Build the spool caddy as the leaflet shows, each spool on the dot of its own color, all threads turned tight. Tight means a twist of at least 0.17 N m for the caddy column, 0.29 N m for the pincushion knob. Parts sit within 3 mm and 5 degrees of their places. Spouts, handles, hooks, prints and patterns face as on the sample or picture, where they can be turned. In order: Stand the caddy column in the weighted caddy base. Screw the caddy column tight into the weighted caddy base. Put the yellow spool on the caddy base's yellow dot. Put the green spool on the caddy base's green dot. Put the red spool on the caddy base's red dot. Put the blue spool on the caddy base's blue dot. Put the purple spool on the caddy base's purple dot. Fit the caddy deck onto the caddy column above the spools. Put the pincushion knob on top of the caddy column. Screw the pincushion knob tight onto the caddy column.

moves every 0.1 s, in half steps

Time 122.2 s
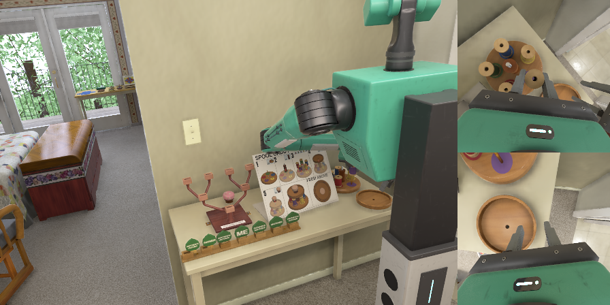C522 R667703589480594528581500558044e759630533 L638688615527586544586500448035e535622567

L498508498
L497508496
L497506496
L497504496
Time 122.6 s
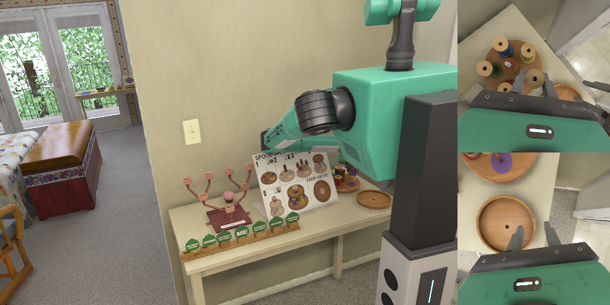C522 R667703590480594528581500558044e759630533 L638690615527586544586500448035e536623566

hold
L500500498
hold
hold
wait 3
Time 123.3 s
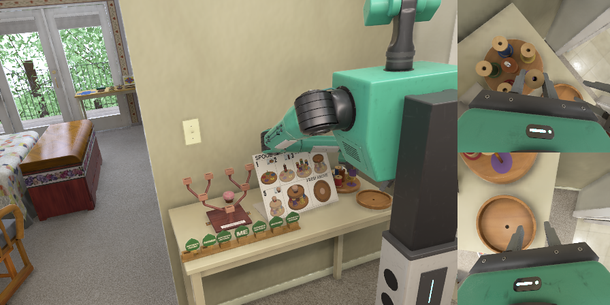C522 R667703590480594528581500558044e759630533 L638690615527586544586500448035e536623566

L495496497
hold
hold
hold
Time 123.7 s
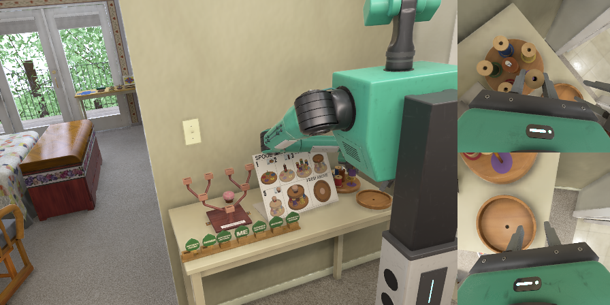C522 R667703590480594528581500558044e759630533 L637690615527586544586500448035e535623566

R498512502500502498482 L498506498500498500500
R497526509 L494512499
R495530509 L494516499
R495526507 L496514499
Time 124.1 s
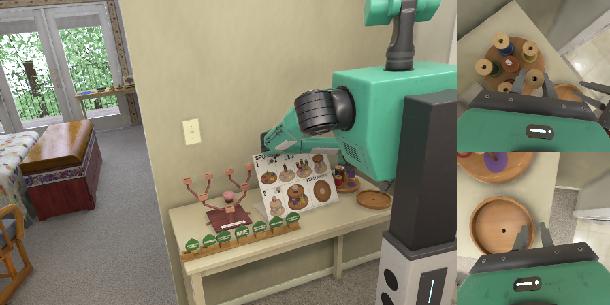C522 R666708591481594528582500557026e756633533 L637693615526586544586500449035e535624565

R494518503 L500516498
R496510501 L500514498e506502501
L500514498
hold
